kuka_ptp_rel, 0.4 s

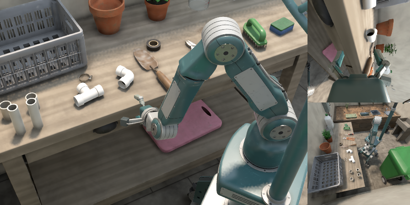R joints -29 29 135 70 -62 81, 480 67 182, 78 -51 -37, 22 -32 92, 70. Base. Camera 6 901 1181, 31 -63 -71, -89 -45 1

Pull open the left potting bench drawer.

PTP_REL {A1 -6.26, A2 18.91, A3 -12.37, A4 1.80, A5 -18.73, A6 2.23}
